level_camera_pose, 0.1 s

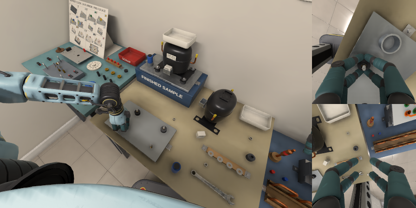R 437 345 95, -1 100 0, 63 1 -78, 24, tips 19 -20 131, 19 20 131, -19 20 131, -19 -20 131. L -157 547 276, 0 100 0, 10 0 100, 0, tips 19 7 130, 19 -7 130, -19 -8 130, -19 6 130. Base. Camera 1379, 0 80 59, 100 0 0
R609586274499600500563501422024t500500500i500500500m500500500r500500500 L461637319500600500510500600000t500500500i500500500m500500500r500500500 B500500500

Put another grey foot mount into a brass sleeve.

Ri500501500 Lt499497499i500505497m500505498r500495497
